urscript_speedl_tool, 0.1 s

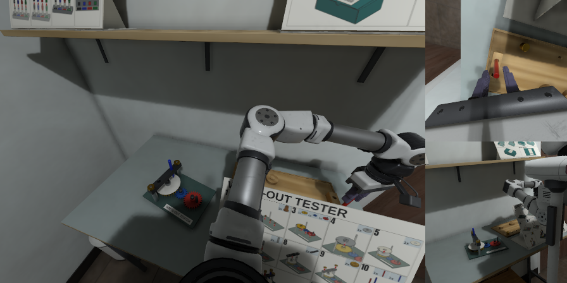R 473 459 265, -2 100 0, -99 -2 -16, 30. Base. Camera 1473, 0 63 78, 100 0 0

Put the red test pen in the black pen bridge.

speedl(in_tool([-0.001, -0.002, 0.036, 0.00, 0.00, 0.00]), a=5)
rq_move(185)
set_base([0.000, 0.000, 0.00])
